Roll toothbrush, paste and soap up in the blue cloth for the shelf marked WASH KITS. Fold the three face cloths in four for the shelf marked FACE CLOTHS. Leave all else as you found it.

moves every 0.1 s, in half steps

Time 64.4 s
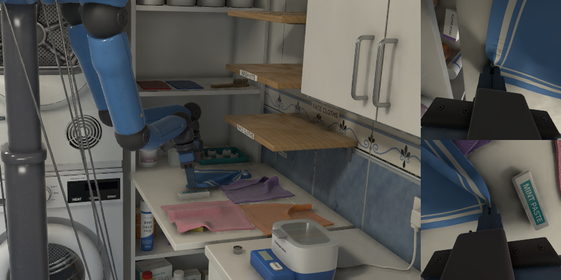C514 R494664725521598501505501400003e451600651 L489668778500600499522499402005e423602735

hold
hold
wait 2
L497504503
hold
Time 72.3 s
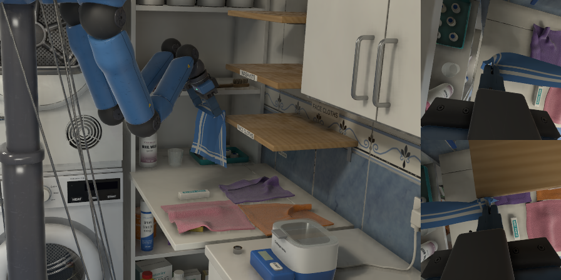C514 R514601734547587518535500406003e457592662 L496602783544589516535500406002e422602737

R518500508 L518498510 B489500500
R523500507 L520498509 B487500500
R525498508 L524500510 B486500500
R526498510 L526500510 B486500500
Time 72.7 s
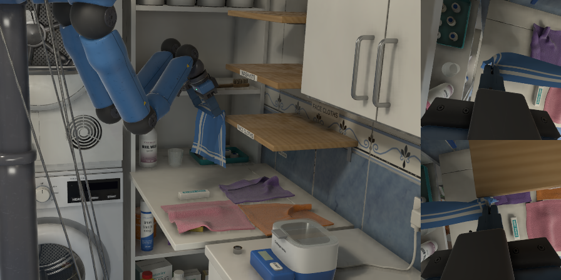C514 R514601734547587518535500406003e455591662 L495602783544589516535500406002e420600737

R526500510 L526498510 B486500500
R528500511 L526500512 B486500500
R526500510 L526500512 B486500500
R522498509 L522500509 B488500500
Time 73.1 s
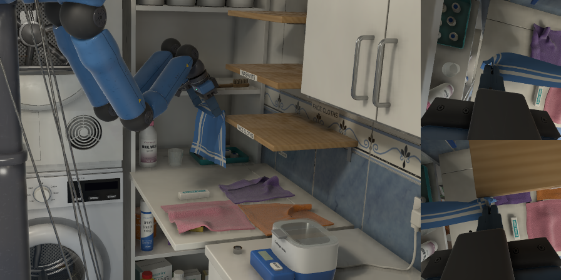C514 R514601734547587518535500406003e452588662 L495602783544589516535499406002e418599737

R519498506 L519498506 B489500500
R515500505 L515498505 B491500500
R511500504 L513500506 B494500500
R508500502 B497500500
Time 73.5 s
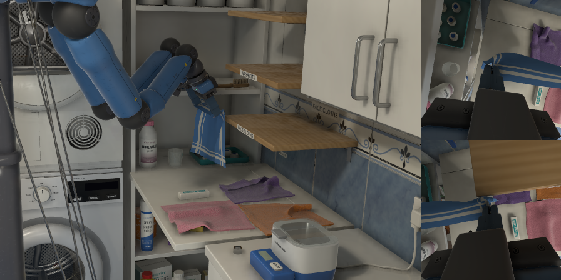C514 R513601734547586518535500406003e450587662 L495601782544589516535500406002e417597737

hold
hold
hold
L500500500
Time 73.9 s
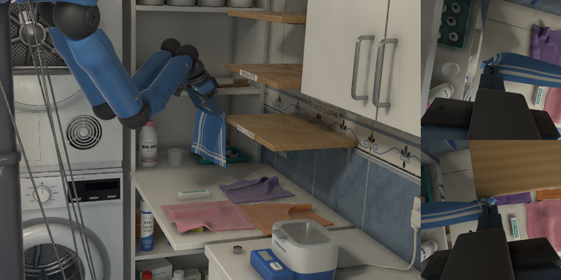C514 R514601734547587518535500406003e450586662 L495602783544589516535499406002e417597737

hold
hold
hold
hold
hold
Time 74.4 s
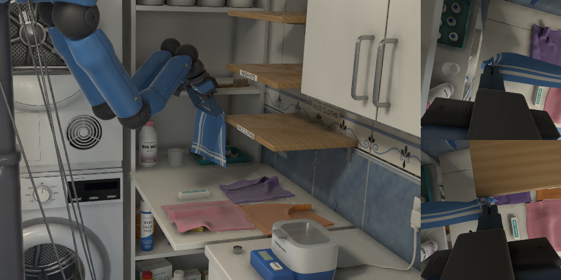C514 R514601734547587518535500406003e450586662 L495601783544589516535500406002e417597736

L500500500
hold
R498500499 L500502500
R498506499 L500508500499500502500
R496516499499500502500 L502516501
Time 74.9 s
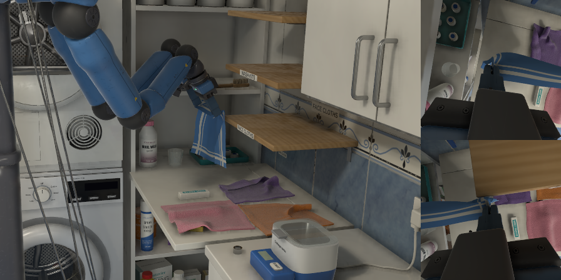C514 R513602734547587518535500406003e450587662 L495602783543589516535500406002e417597736

R494528498498500506500 L506528502499500504500
R490536497498500506500 L506540502498500506500
R487540496498500506500 L504544501498500506500
R484542497496498507500 L500544500498500508500
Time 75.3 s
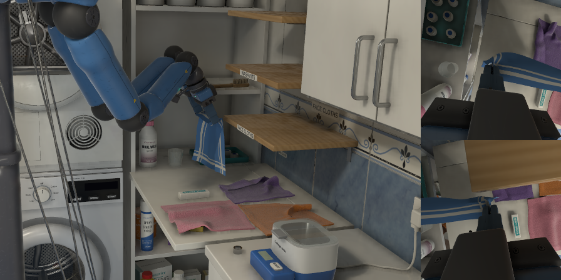C514 R511609733543589516535500406003e449588660 L497610783540590514535500406002e416598736

R482540496496498507500 L499542497498498508500
R481538494498500508500 L499540497498498508500
R480538491498500506500 L495538496498500506500
R480536491498500506500 L490534497498500506500
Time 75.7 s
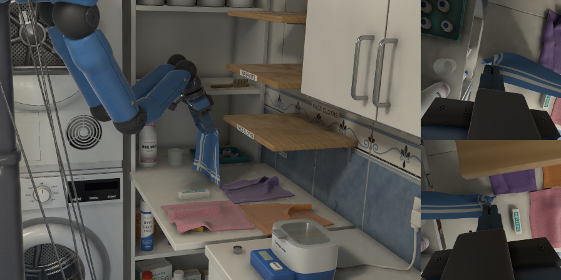C514 R507618732539591514535500406003e447590658 L496619783535593513535500406002e415598734

R478532491498500506500 L482530492498500508500
R474532490498498506500 L474528490498500508500
R470530488498498506500 L466528487498500506500
R468528488498500506500 L461526485496500505500
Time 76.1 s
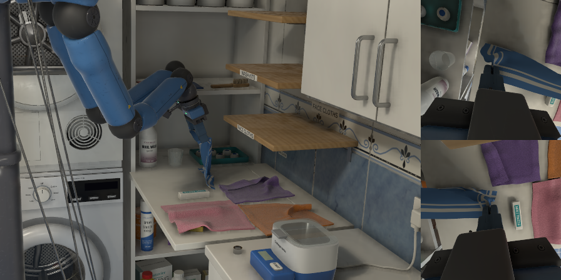C514 R502625730535593513536500407003e445593655 L491626781530595512535500406002e412600732

R467528485498500506500 L457526482496500505500
R467528485498500506500 L457524482498500506500
R464528487496500505500 L455526482498500508500
R464528487497500503500 L457526482498500508500
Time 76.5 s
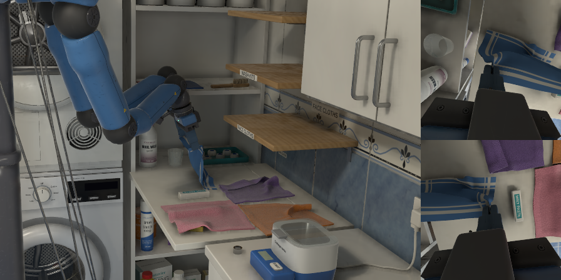C514 R494631727531594512535500406003e441596651 L481632777526596509535500406002e405603728

R467528485499500504500 L461528485498500508500
R468528488498500506500 L462528486498500508500
R468528488498500506500 L465528485496498507500
R468528488499500504500 L466528487496498505500
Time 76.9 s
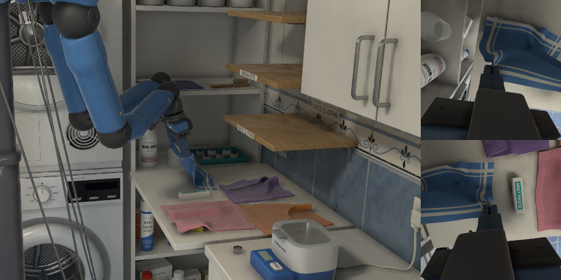C514 R487637725528596510535500406003e438598648 L473638774520598507535500406002e399605724

R469528486499498504500 L466528487498500506500
R468528488498498506500 L464528487498500508500
R468528488 L464526487498500508500
R468528488499500504500 L466528487498500506500
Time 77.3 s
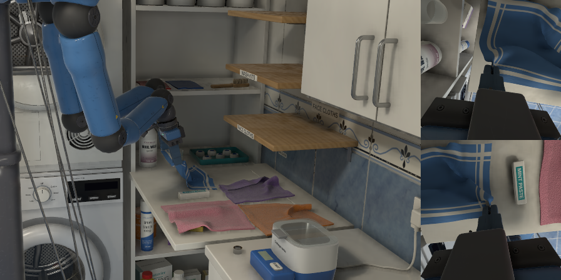C514 R480644722525596510536500407003e435600644 L465644771516599506535500406002e394606721

R468528488499500504500 L468528488498500506500
R468528488498500506500 L466528487498500508500
R469528486 L466528487498500508500
R471530487499500504500 L467530485498500508500
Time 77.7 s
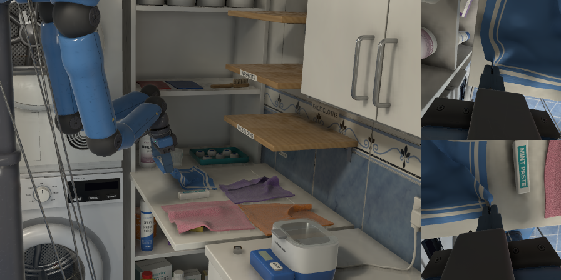C514 R473650719521597508535500406003e432602640 L457651768511599504535500406002e389607718

R470530488498500506500 L468530488498500508500
R471532487496500505500 L468532488496500507500
R471532487496500505500 L468532488496498507500
R472532489498500506500 L468530488498498508500
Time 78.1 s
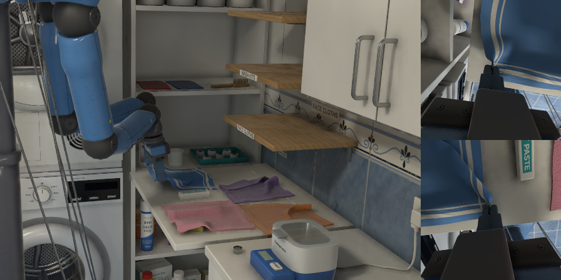C514 R466657716518598506535500406003e430603637 L450658766505600501535499406002e386607715

R472530489 L468530488498500508500
R471528487499500504500 L469528486498502506500
R471526487498502506500 L469526486499502504500
R472520489498504506500 L472520489499504502500
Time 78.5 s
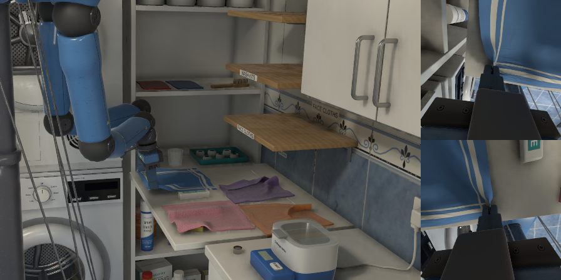C514 R460664714514599505534500406003e428604634 L443664763501600500534500406002e382607712

R478514491 L478514491499504502500
R485508493499502502500 L487508496500504500500
R494504498 L492504498
hold
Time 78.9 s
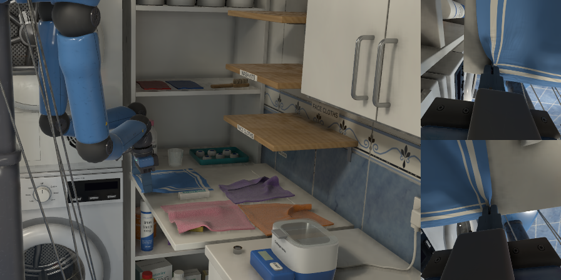C514 R456666713513599505533500405003e427604633 L440666762500600500532500405002e379607709

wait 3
L500500500
hold
R499498502 L501500503
hold
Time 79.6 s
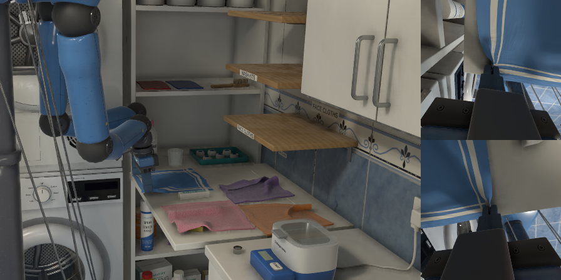C514 R456666713513599505533500405003e427604633 L440666762500600500532500405002e379607710

hold
hold
hold
R501500498500502500510 L497500501500500500510
R504500495500502500512 L497500503500500500512
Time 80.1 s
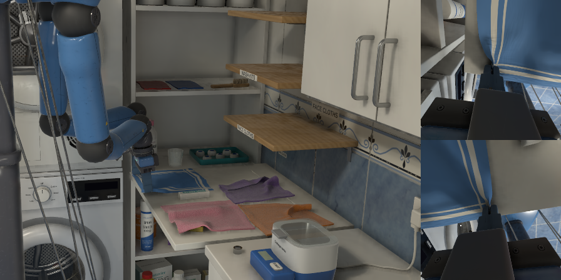C514 R456666713513599505532500405003e427604633 L440666762500600500532500405002e379607710

R504500493 L498500508
R503500490500498500523 L497500510500500500523
R504500489 L497500510
R503500490500500500512 L497500510500498500519
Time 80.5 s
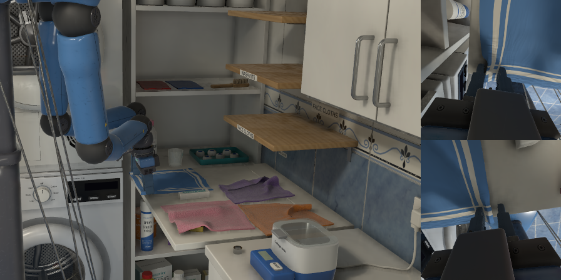C514 R457666711513599505532500405026e427605632 L439666764500600500531499405025e380607710

R502498492 L498496508
R504494495500500500504 L496492505502500501504
R503490497 L499490504
R501490498 L499492502
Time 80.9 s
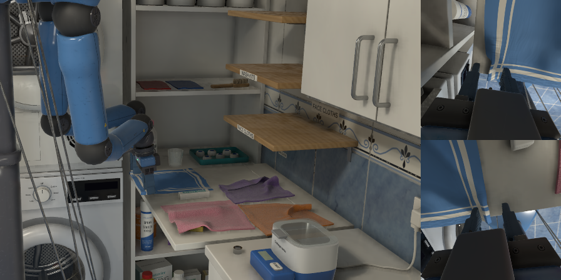C514 R458664710513599505532501405041e427605631 L439665765500600500532500405040e380607710

L500494500
hold
L500500500
hold
R500496500500500500503
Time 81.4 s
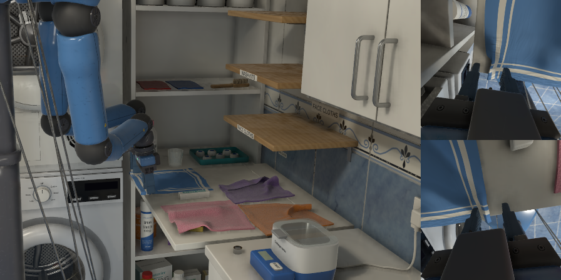C514 R458664710513599505532500405041e427605630 L439664765500600500532500405040e380607710

R500486500 L500492500
R503472499500500500510 L502484501500500500506
R507460498 L502474501
R512454495 L504466499500500500510
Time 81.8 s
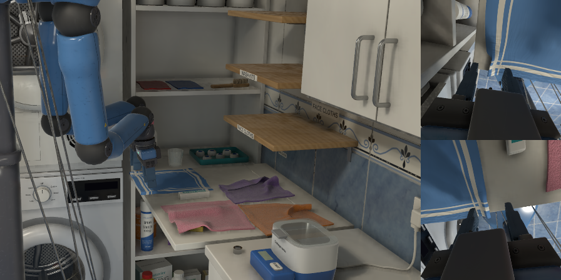C514 R459657709513599505532500405051e427605631 L439660765500600500532500405050e381607710

R521462492 L506466500
R534476486500502500500 L506470500
R547484477 L507476498500502500500
R558486470 L510482495498504499505
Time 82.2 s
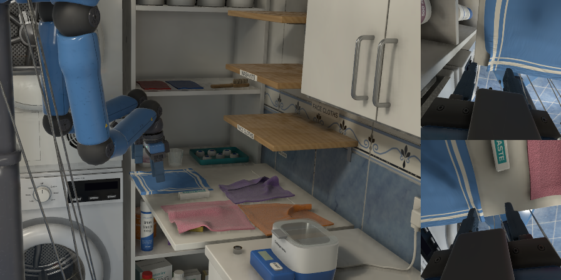C514 R467651705513599505531501405051e429605630 L441654765500600500531500405055e382607711

R566488464 L511486491500504500500
R573490462 L512488487500504500500
R576492459 L514488483500504500500
R578494458501502498500 L514488481500504500504
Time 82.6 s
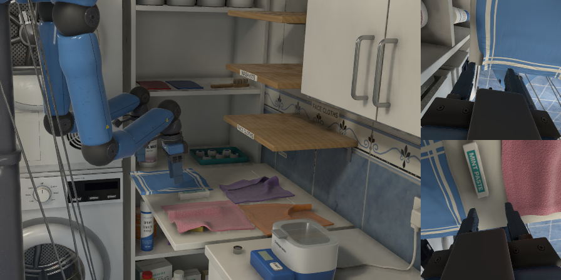C514 R481649697512599505532501405051e432605628 L443651762500600500528500404055e382607712

R576496459 L517490480500504500500
R573498462 L518490476500504500500
R568500465 L520490471500504500500
R565502466498502499500 L522492469498504499504
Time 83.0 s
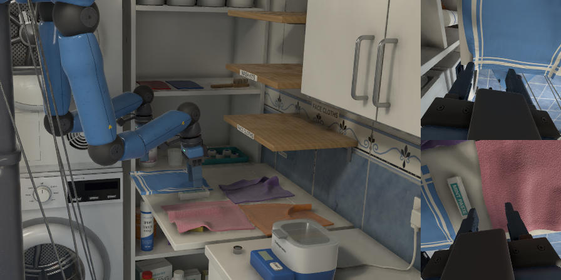C514 R499649688513599505531501405051e436604628 L447649756500600500525500403063e382607712

R563504465 L523492465498504499500
R563506465 L525492462500504500500
R563510465 L527494460500504500500
R563512465 L528494458500504500505
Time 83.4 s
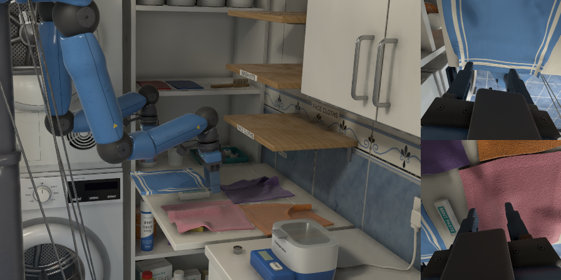C514 R513651680513599505530501405051e442603629 L453647748500600500522500402068e383607713

R561514465 L529496455
R561516465501502498500 L532496453498504499500
R558518468 L530498453
R553518471498502499500 L526498456500504500500
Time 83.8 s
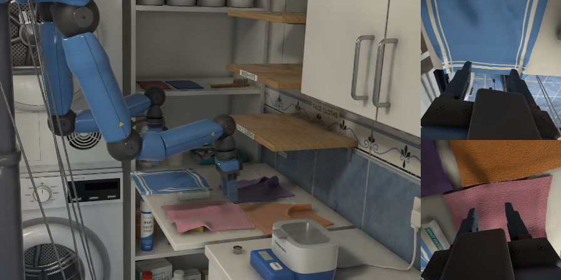C514 R526655672513599505529501404051e449601629 L459647737500600500520500402068e385607714

R539514477 L521500467
R526508485 L515500478498502499503
R511504493
L501500496
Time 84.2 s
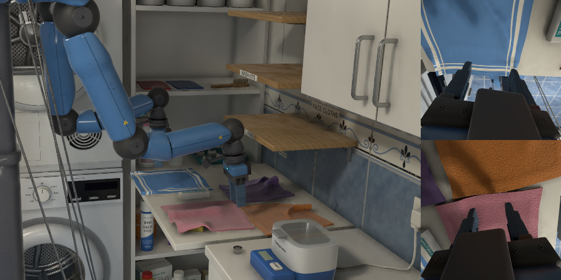C514 R531657669513599504529500404051e453600629 L462647733500600500518500402070e387607714

L498500499
hold
hold
hold
R502504501
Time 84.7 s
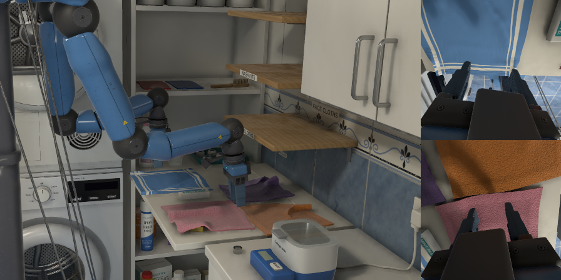C514 R530657669513599504529500404051e453600629 L462647733500600500518500402071e387607714

R502510501
R500518500
R500524500
R500528500
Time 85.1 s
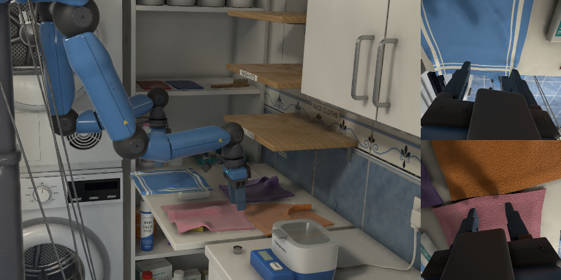C514 R531660669513599504529500404051e453600629 L462647733500600500518500402071e387607714

R500526500
R500520500
R501512503
R500506500
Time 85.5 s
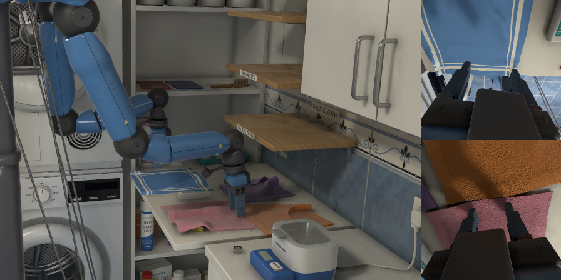C514 R531665669513599504529500404051e453599629 L462647733500600500518500402071e387607714

R500502500
hold
hold
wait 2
R500502500
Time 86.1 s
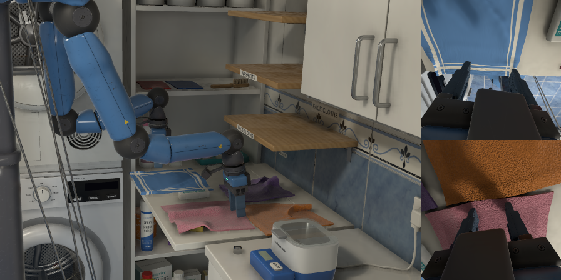C514 R531665669513599504529500404051e453599629 L462647733500600500518500402071e387607714

hold
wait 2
R498502499
R498504499
R500504500
